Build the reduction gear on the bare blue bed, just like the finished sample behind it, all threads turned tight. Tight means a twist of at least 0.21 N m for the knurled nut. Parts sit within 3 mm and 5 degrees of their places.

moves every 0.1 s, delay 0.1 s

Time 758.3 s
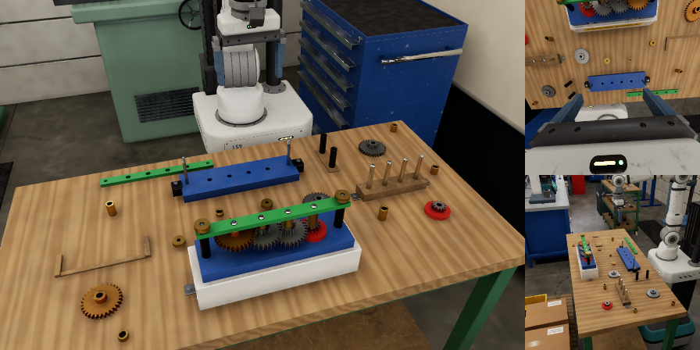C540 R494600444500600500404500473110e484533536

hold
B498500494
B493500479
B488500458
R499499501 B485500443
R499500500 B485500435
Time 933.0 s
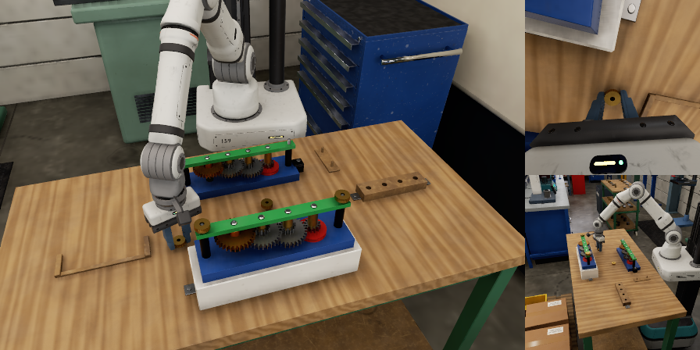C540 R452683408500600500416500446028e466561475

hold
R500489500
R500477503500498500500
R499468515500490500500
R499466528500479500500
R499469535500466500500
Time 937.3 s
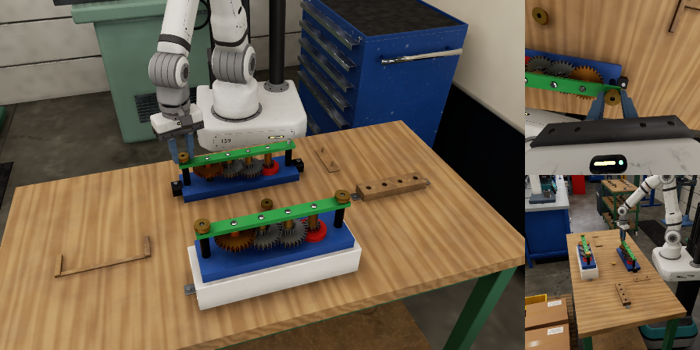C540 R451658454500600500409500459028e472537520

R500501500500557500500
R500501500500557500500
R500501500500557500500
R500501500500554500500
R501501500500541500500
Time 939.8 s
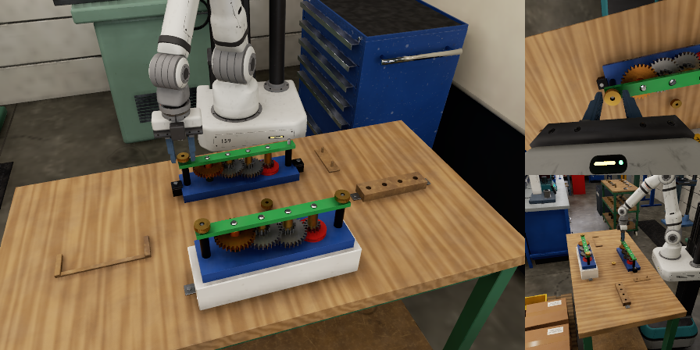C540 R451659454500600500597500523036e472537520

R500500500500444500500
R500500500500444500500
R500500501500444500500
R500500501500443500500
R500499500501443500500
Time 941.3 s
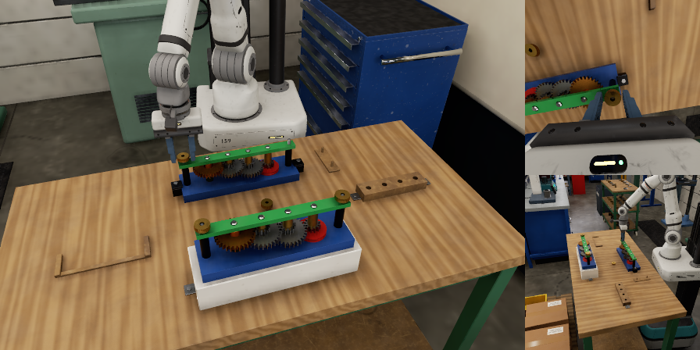C540 R451659454500600499403500475036e472537520

R500500500500444500500
R500500500499443500500
R500500500500443500500
R500500500500444500500
R500500500500444500500
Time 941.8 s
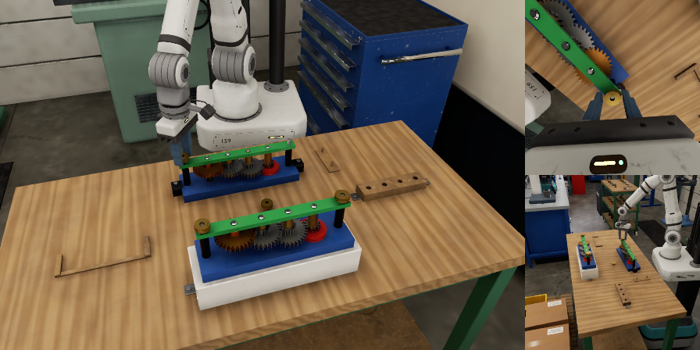C540 R451658454500600500475500403036e472537520

R500499500500444500500
R500499500500443500500
R500500500500447500464
R500500500500467500500
hold
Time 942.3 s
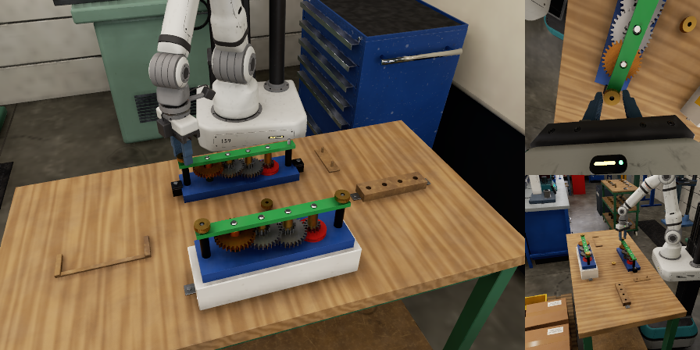C540 R451658454500600500571500429036e472537520

hold
hold
hold
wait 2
R500500500500523500500
R500500500499547500500
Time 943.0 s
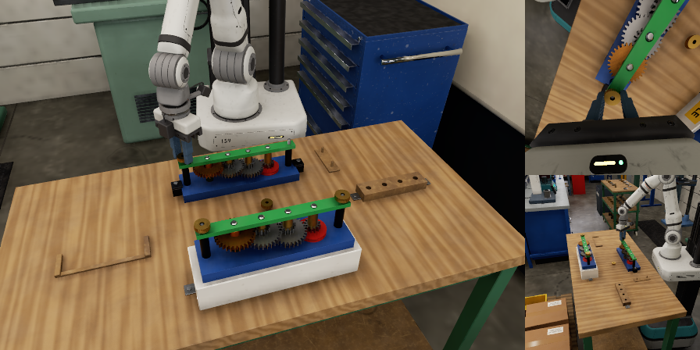C540 R451658454500600500577500437029e472537520

R500500500499556500500
R500500500500556500500
R500500500500557500500
R500500500500557500500
R500500500500557500500
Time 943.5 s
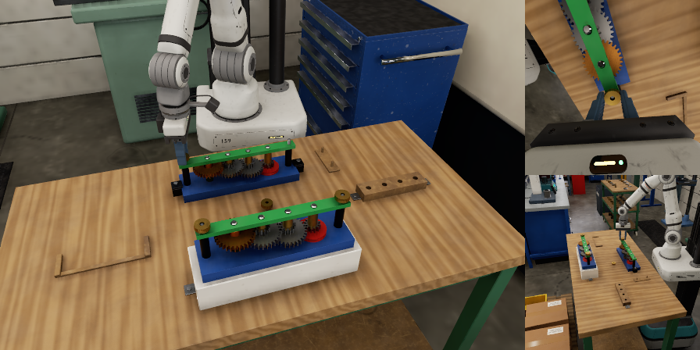C540 R451658454500600500491500400029e472537520

R500500499500556500500
R500500499500556500500
R500500499499557500500
R500500499499557500500
R500500499500556500500
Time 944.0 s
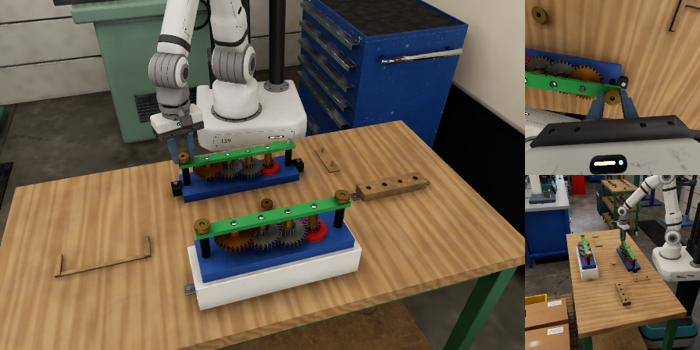C540 R451658454500600500409500459029e472537520

R500500499500556500500
R500500499500557501500
R500500499500557501500
R500500499499557500500
R500500499499557500500
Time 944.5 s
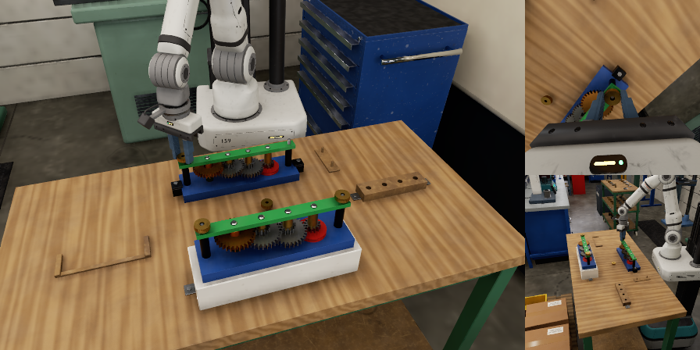C540 R451658454500600500420500560029e472537520

R500500499500556500500
R500500499500556500500
R500500500500557500500
R500500500500557500500
R500500500500557501500
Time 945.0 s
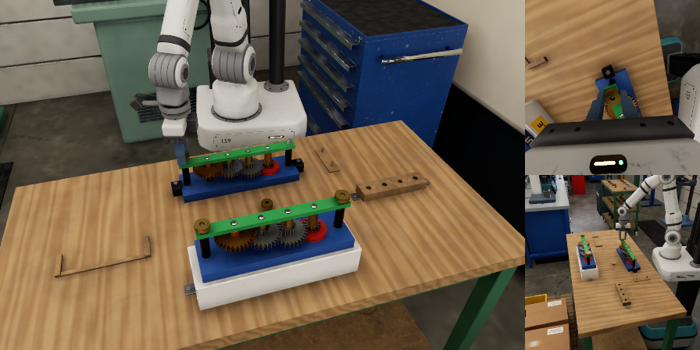C540 R451659454500600500513500599029e472537520

R500500500500556501500
R500500500500556500500
R500500500499557500500
R500500500500553500510
R500500500500533500507
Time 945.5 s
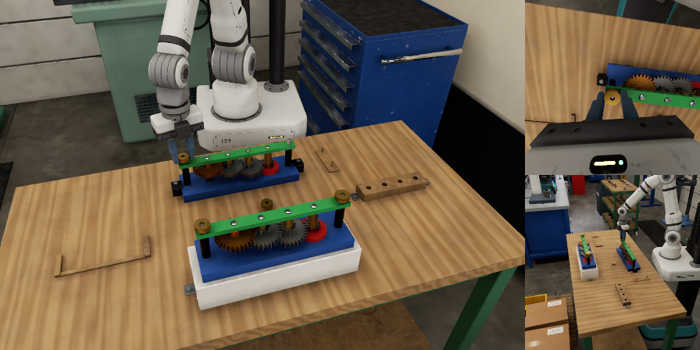C540 R451659454500600500593500537029e472537520

hold
R500500500500502500500
R500500500500496500500
R500500500500476500500
R500500500500455500500
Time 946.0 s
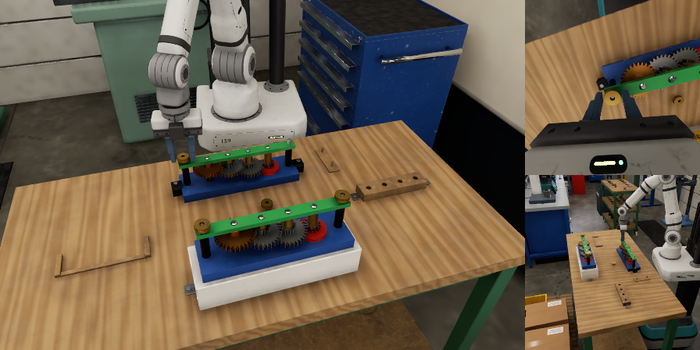C540 R451659454500600500599500510036e472537520

R500500500500446500500
R500500500500444500500
R500499500500443500500
R500499500500443500500
R500500500500444500500
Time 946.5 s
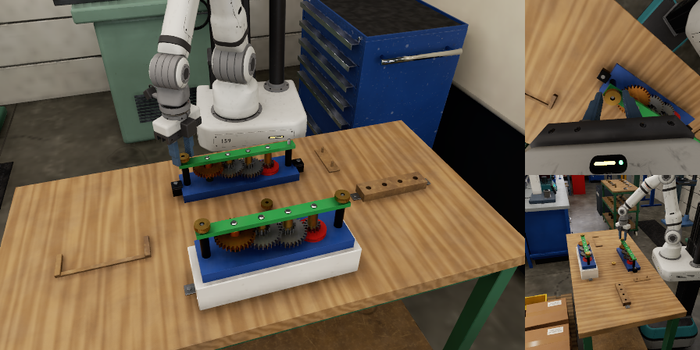C540 R451659454500600500549500587036e472537520

R500500500500444500500
R500500500500444500500
R500500500501444500500
R500500500501443500500
R500500500500443500500
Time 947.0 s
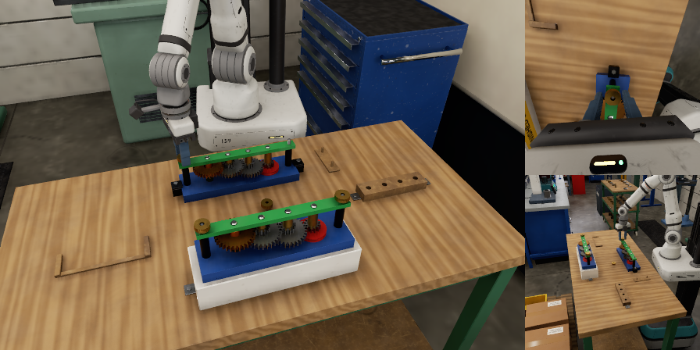C540 R451659454500600499457500590036e472537520

R500500500500444500500
R500500501500444500500
R500500500500443500500
R500499500500443500500
R500499500500444500500
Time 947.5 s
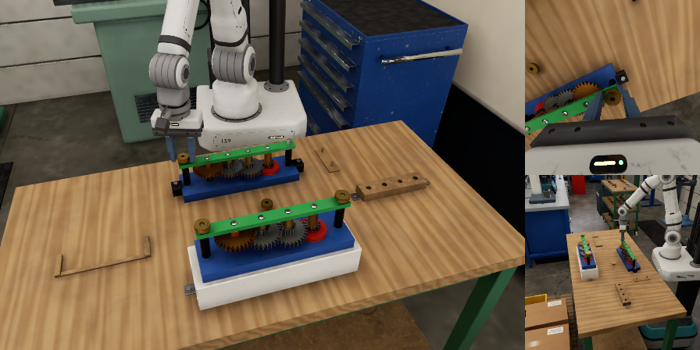C540 R451659454500600500400500496036e472537520

R500500500500444500500
R500500500500443500500
R500500500500443500500
R500500500500444500500
R500500500500444501500
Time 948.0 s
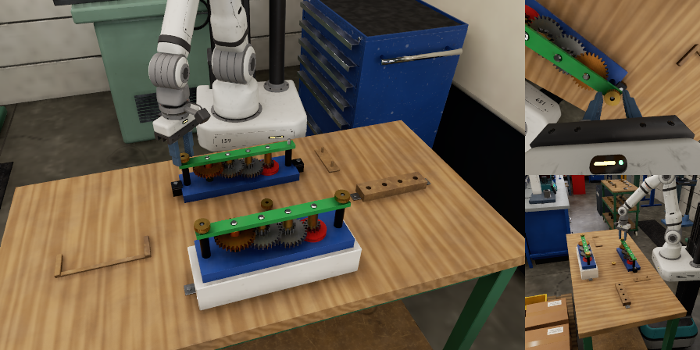C540 R451659454500600500455500411036e472537520

R500500500500444501500
R500500500500443500500
R500500500500443500500
R500500500500448500464
R500499501500467500500
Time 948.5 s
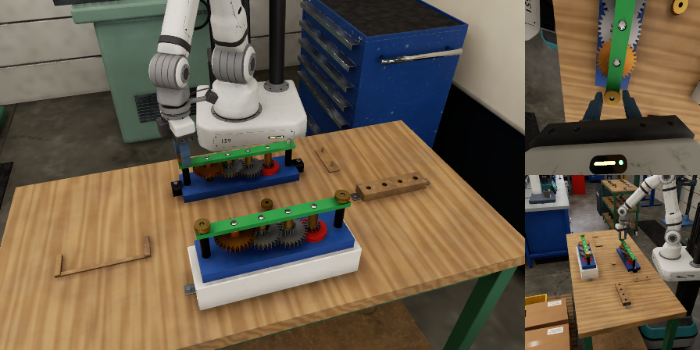C540 R451659454500600500556500417036e472537520

hold
R500500500
R500500500500500500500
hold
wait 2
R500500500500524500500
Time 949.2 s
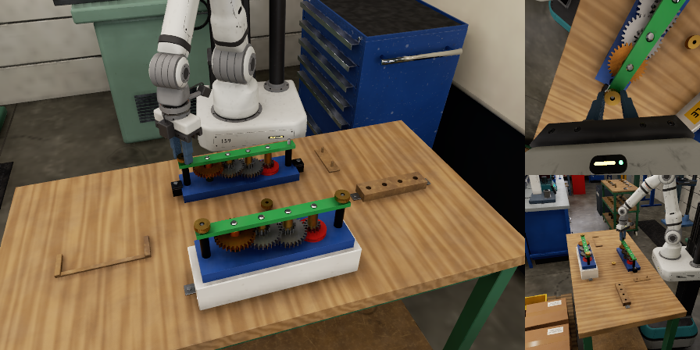C540 R451659454500600500578500437028e472537520

R500500500500548500500
R500500500500556500500
R500500500500556500500
R500500500500556500500
R500500500500557500500
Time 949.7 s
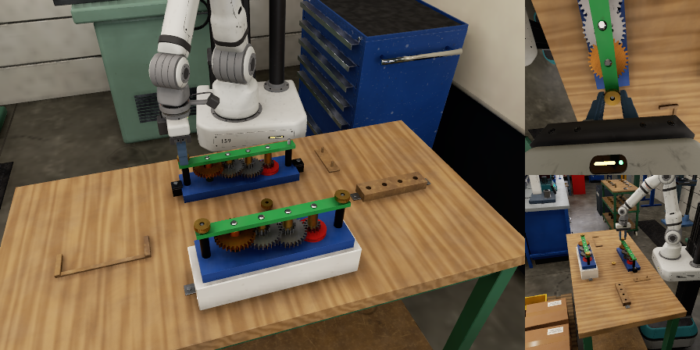C540 R451659454500600500512500401028e472537520

R500500500500557500500
R500500500500554500500
R500500500500541500500
R500500500500527500500
R500500500500520500500
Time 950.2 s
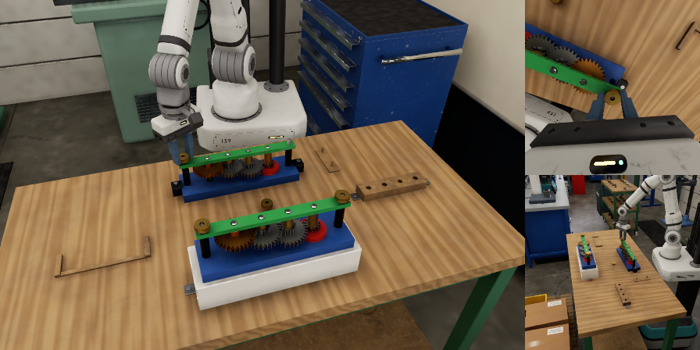C540 R451659454500600500425500434028e472537520

R500500500500518500500
R500500500500518500500
R500500500500521500500
R500500500500535500500
R500500500500549500500
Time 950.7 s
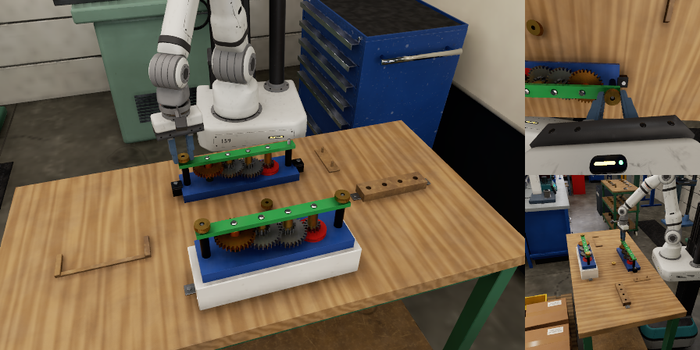C540 R451659454500600500406500466028e472537520

R500500500500555500500
R500500500500556500500
R500500500500557500500
R500500500500557500500
R500500500500556501500
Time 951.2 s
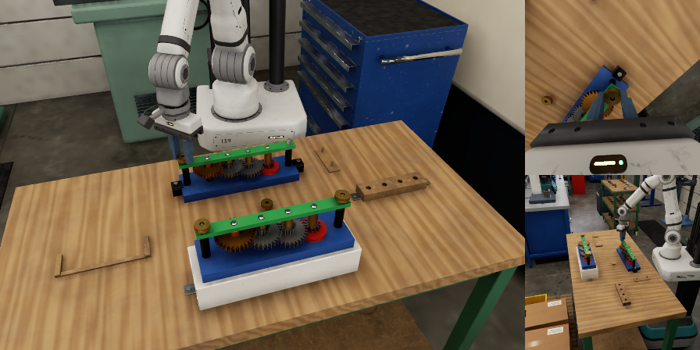C540 R451659454500600500420500561028e472537520

R500500500500556501500
R500500500500557500500
R500500500500557500500
R500500500500557500500
R500500500500557500500
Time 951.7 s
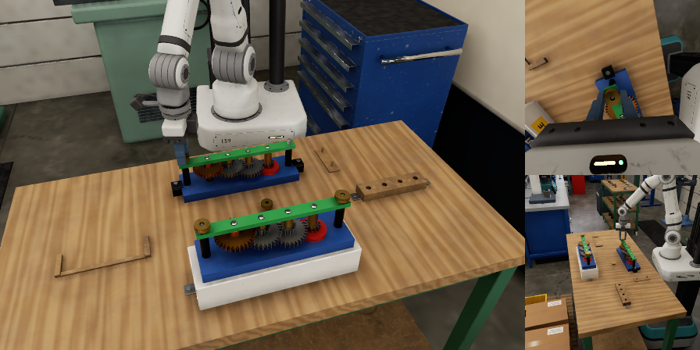C540 R451659454500600500514500599028e472537520

R500500500500556500500
R500500500500556500500
R500500500500557500500
R500500500500553500510
R500500500500533500508
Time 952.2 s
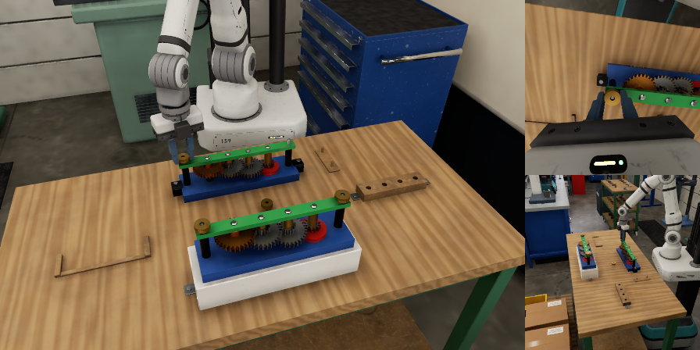C540 R451659454500600500593500536028e472537520

R500500500500512500500
hold
R500500500500496500500
R500500500500476500500
R500500500500455500500
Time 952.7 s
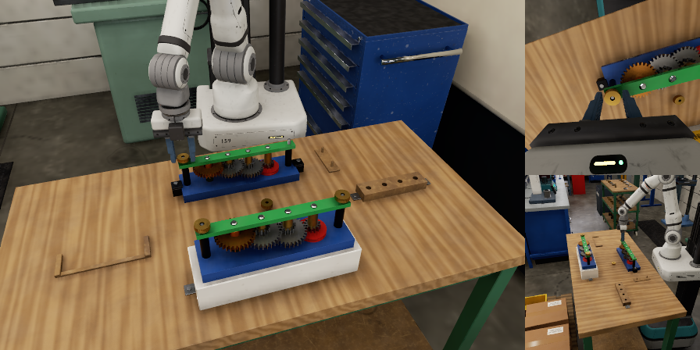C540 R451659454500600500600500508036e472537519

R500500500500445500500
R500500500500444500500
R500500500500444500500
R500500500500443500500
R500499500500443500500
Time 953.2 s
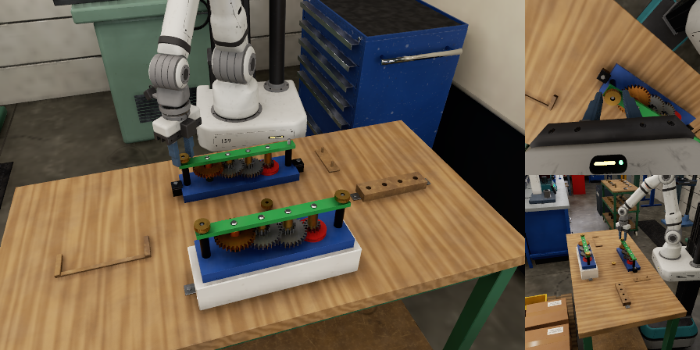C540 R451659454500600500559500581036e472537519

R500499500500444500500
R500500500500444500500
R500500500500444500500
R500500500500443500500
R500500500500443500500
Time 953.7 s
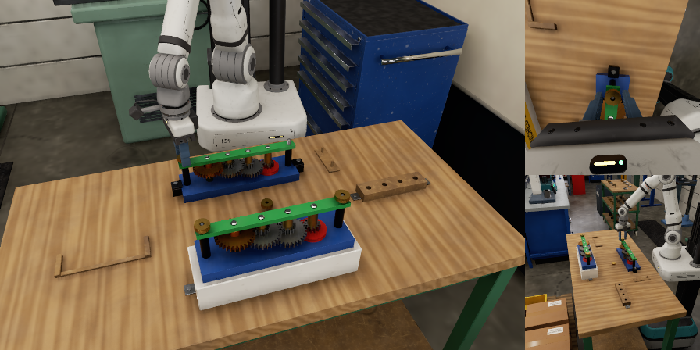C540 R451659454500600500449500586036e472537520

R500500500501444500500
R500500500501444500500
R500500500500443500500
R500500500500443500500
R500499500500444500500
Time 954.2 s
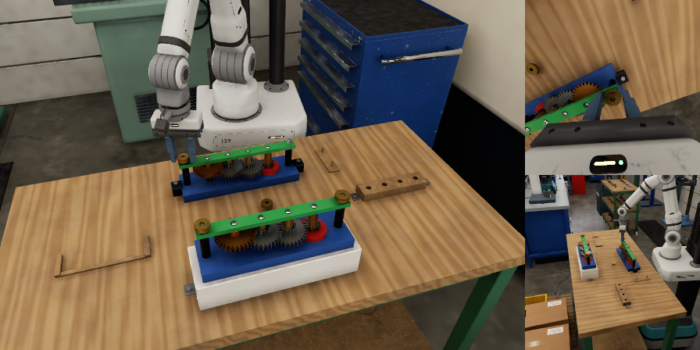C540 R451659454500600500400500497036e472537519

R500500500500444500500
R500500500500444500500
R500500500500443500500
R500500500500443500500
R500500500500444500500
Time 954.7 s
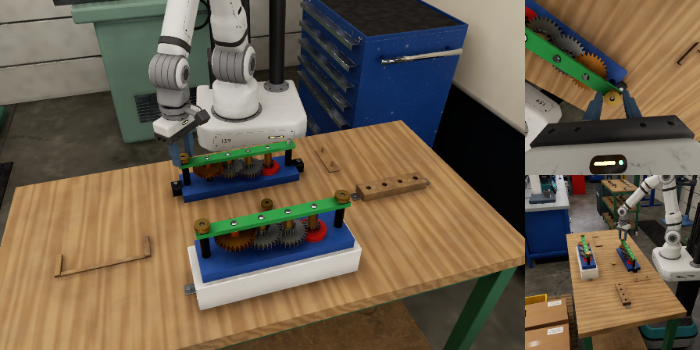C540 R451659454500600500454500411036e472537519

R500499500500444500500
R500499500500443500500
R500500500500443500500
R500500500500448500464
R500500500500467500500
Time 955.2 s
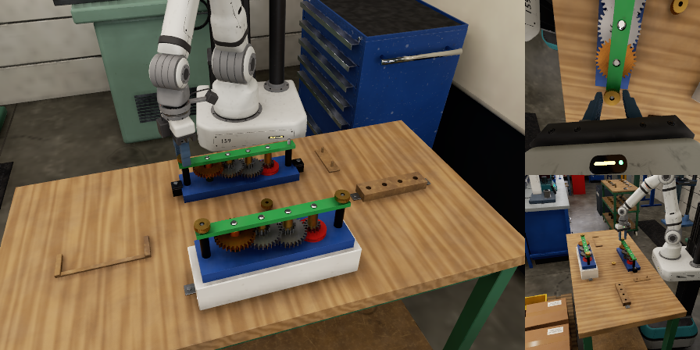C540 R451659454500600500546500411036e472537519

hold
hold
hold
hold
R500500500500524500500
R500500500500547500500
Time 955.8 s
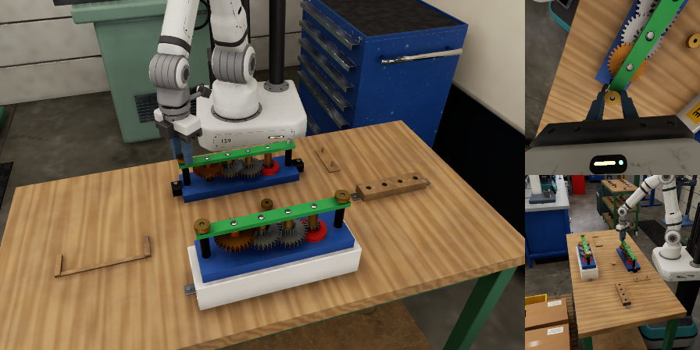C540 R451659454500600500577500436029e472537519

R500500500500555500500
R501500500500556500500
R501500500499557500500
R501500500499557500500
R501500499500556500500
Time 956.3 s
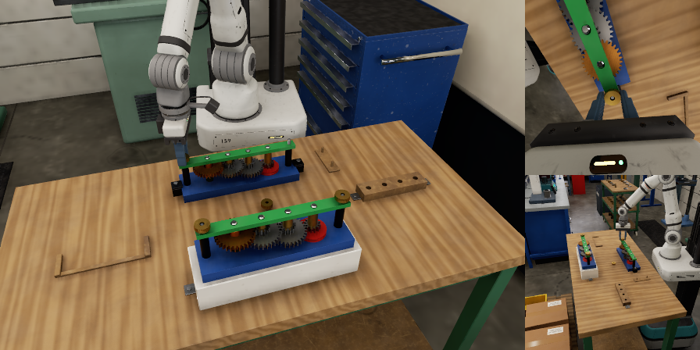C540 R451659454500600500490500401029e472537520

R501500499500556500500
R501500499500557500500
R500500499500557500500
R500500499499556500500
R500500499499556500500
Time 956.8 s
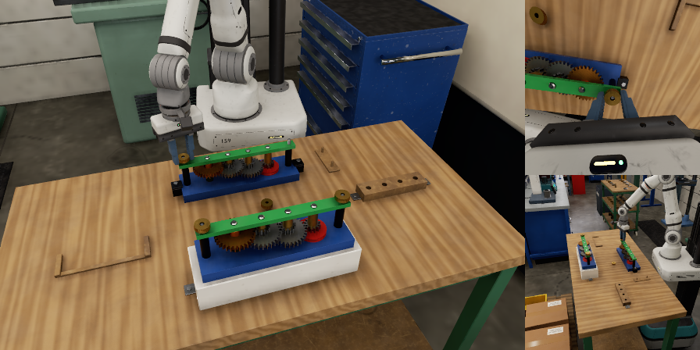C540 R451659454500600500408500460029e472537519

R500500499500556500500
R500500499500557500500
R500500499500557500500
R500500499499556500500
R500500499499556501500
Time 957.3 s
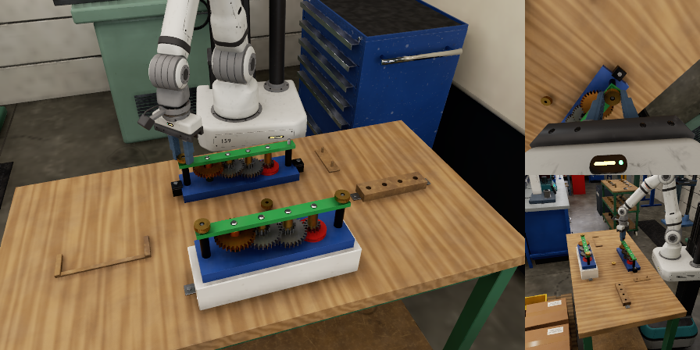C540 R451659454500600500420500561029e472537519

R500500499500557500500
R500500499500557500500
R500500499500556500500
R500500500500556500500
R500500500500557500500
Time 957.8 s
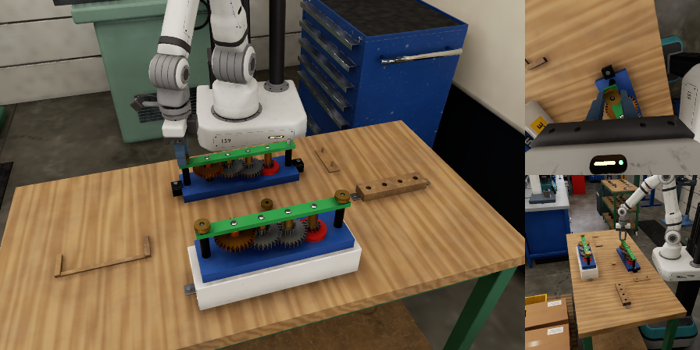C540 R451659454500600500503500600029e472537519

R500500500500557500500
R500500500500556500500
R500500500500556500500
R500500500500553500510
R500500500500533500507
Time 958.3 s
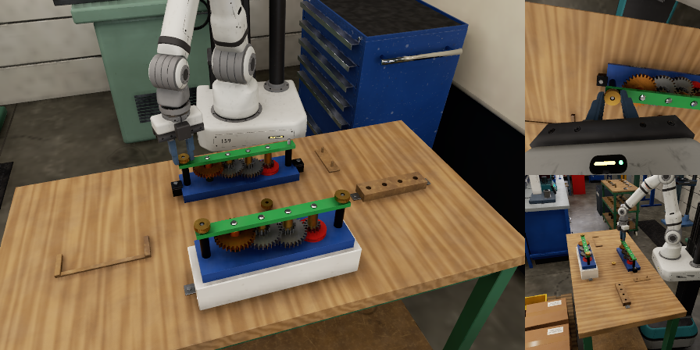C540 R451659454500600500593500537029e472537519

R500500500500512500500
hold
R500500500500496501500
R500500500500477500500
R500500500500456500500
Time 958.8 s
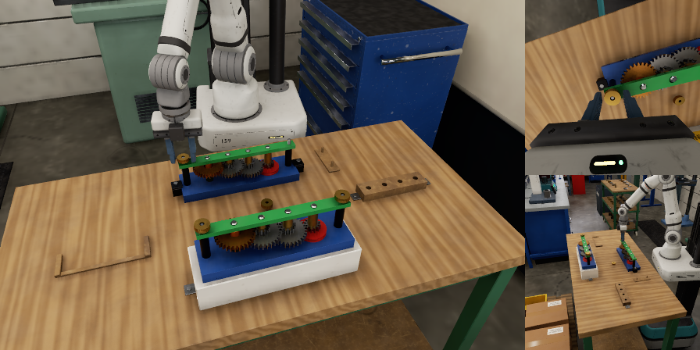C540 R451659454500600500600500508039e472537519

R500500500500447500500
R500500500500445500500
R500499500500445500500
R500499500500445500500
R500500500500445500500
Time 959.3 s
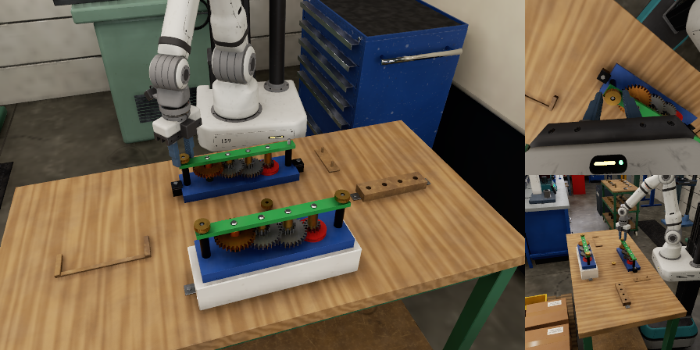C540 R451659454500600500551501586036e472537519

R500500500500445500500
R500500500501445500500
R500500501501445500500
R500500500500445500500
R500500500500445500500
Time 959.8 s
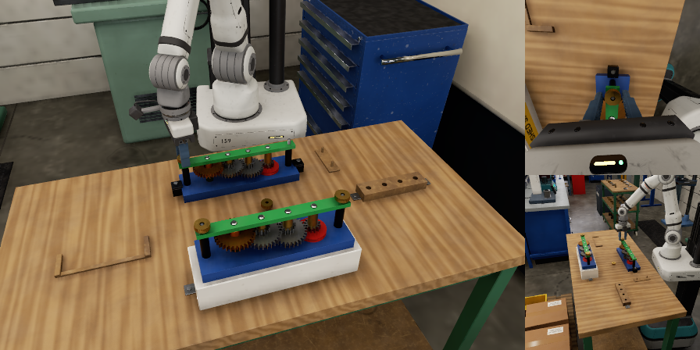C540 R451659454500600500452500588036e472537519

R500500500500445500500
R500500500500445500500
R500500500500445500500
R500499500500445500500
R500500500500446500500
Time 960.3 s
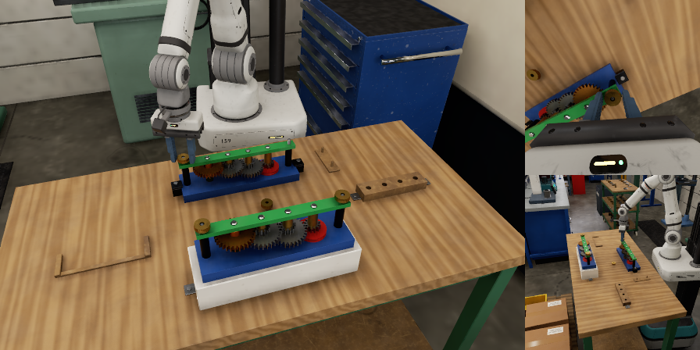C540 R451659454500600500400500504036e472537519

R500500500500446500500
R500500500500445500500
R500500500500445500500
R500500500500445500500
R500499500500449500464
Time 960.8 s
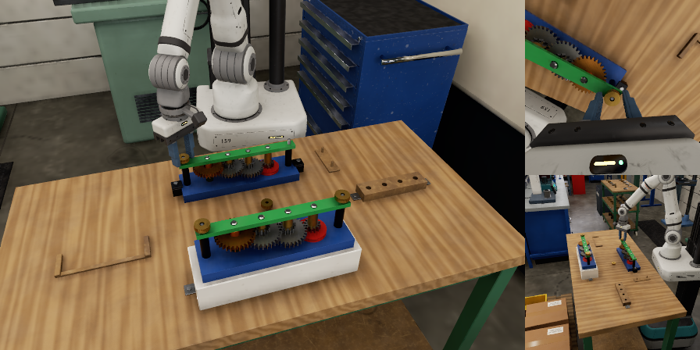C540 R451659454500600500445500417036e472537519

R500499500500468501500
R500500500500488501500
R500500501500498500500
hold
hold
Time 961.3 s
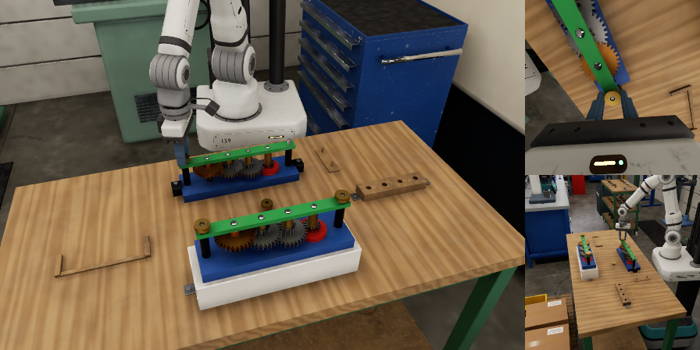C540 R451659454500600500491500400028e472537519

hold
hold
R500500500500523500500
R500500500500547500500
R500500500500555500500
R500500500500555500500
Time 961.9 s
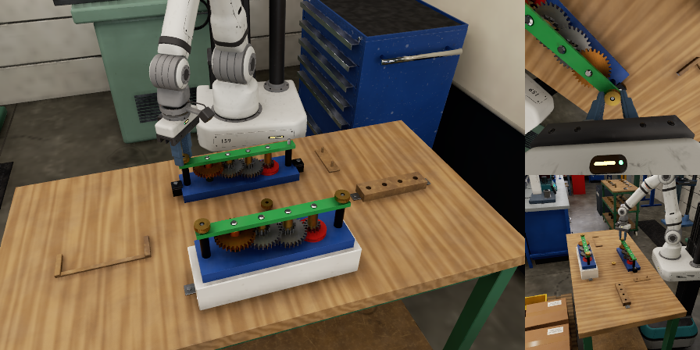C540 R451659454500600500449500414028e472537519

R500500500500555500500
R500500500500556500500
R500500500500556500500
R500500500500556500500
R500500500500555500500
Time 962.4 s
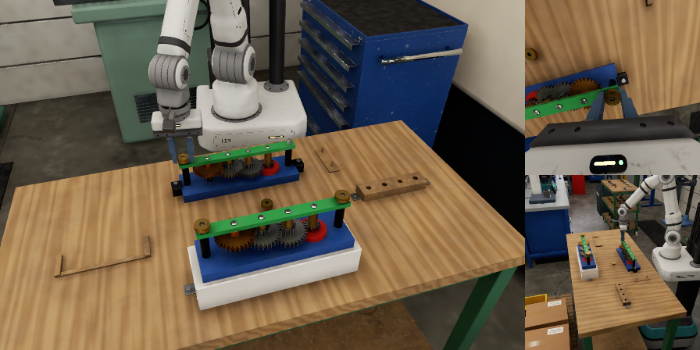C540 R451659454500600500400500500028e472537519

R500500500500555500500
R500500500500556501500
R500500500500556501500
R500500500500555500500
R501500500500554500500
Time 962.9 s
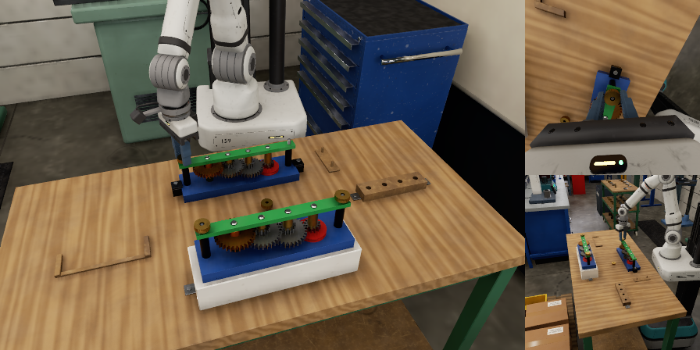C540 R451659454500600500441500581028e472537519

R501500500500544500500
R501500500500533500500
R501500500500524500500
R501500500500519500500
R501500499500517500500
